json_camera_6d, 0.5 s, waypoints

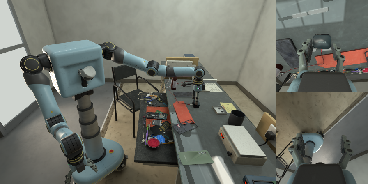R -264 403 710, 0 86 50, -76 33 -56, 104. L 430 65 1115, 9 87 48, -23 49 -84, 59. Camera 732, -1 -87 -49
{"right": {"position": [-0.264, 0.403, 0.710], "rotation": [0.649, 0.383, -0.657, -0.760, 0.326, -0.561], "gripper": 0.104}, "left": {"position": [0.430, 0.065, 1.115], "rotation": [0.970, 0.034, -0.239, -0.225, 0.486, -0.844], "gripper": 0.059}}

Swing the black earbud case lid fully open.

{"right": {"position": [-0.264, 0.403, 0.710], "rotation": [0.649, 0.383, -0.657, -0.760, 0.327, -0.561], "gripper": 0.104}, "left": {"position": [0.430, 0.066, 1.115], "rotation": [0.970, 0.032, -0.240, -0.225, 0.488, -0.843], "gripper": 0.071}}
